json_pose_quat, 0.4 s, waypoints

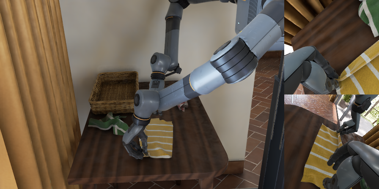R 446 -82 69, -8 -1 -100, 38 92 -4, 30, tips 16 24 123, 26 70 125, 6 69 125, -15 70 121. L 541 160 22, -37 0 -93, -93 1 37, 0, tips 16 -32 123, 23 -46 123, 6 -46 124, -13 -48 121. Base. Camera 538 1063 648, -1 -92 -40, -100 3 -4
{"right": {"position": [0.446, -0.082, 0.069], "rotation": [0.038, -0.197, -0.980, 0.012], "gripper": 0.030, "thumb": [0.016, 0.024, 0.123], "index": [0.026, 0.070, 0.125], "middle": [0.006, 0.069, 0.125], "ring": [-0.015, 0.070, 0.121]}, "left": {"position": [0.541, 0.160, 0.022], "rotation": [0.131, 0.692, -0.697, -0.133], "gripper": 0.000, "thumb": [0.016, -0.032, 0.123], "index": [0.023, -0.046, 0.123], "middle": [0.006, -0.046, 0.124], "ring": [-0.013, -0.048, 0.121]}, "base": [0.000, 0.000, 0.000]}

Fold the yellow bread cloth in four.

{"right": {"position": [0.427, -0.072, 0.056], "rotation": [0.016, -0.075, -0.997, 0.003], "thumb": [0.017, 0.024, 0.123], "index": [0.026, 0.071, 0.125]}, "left": {"position": [0.541, 0.160, 0.021], "thumb": [0.019, -0.052, 0.117], "index": [0.022, -0.036, 0.120], "middle": [0.006, -0.042, 0.121]}}
